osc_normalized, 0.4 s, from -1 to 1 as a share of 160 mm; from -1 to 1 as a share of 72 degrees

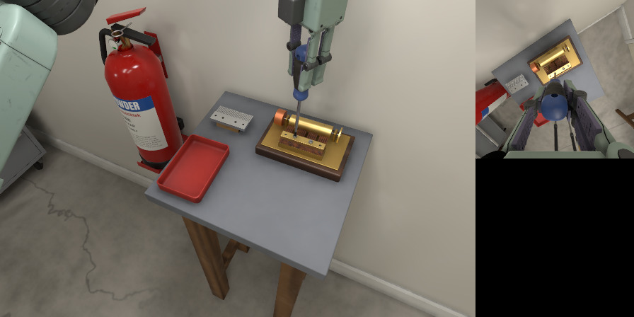R 562 -459 224, 1 0 -100, -81 -59 0, 31. Base. Camera 116 -397 547, 62 8 -78, 7 -100 -5

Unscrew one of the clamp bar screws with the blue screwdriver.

[-0.006, -0.001, 0.000, 0.000, 0.005, 0.684, 0.64, 0.000, 0.000, 0.000]
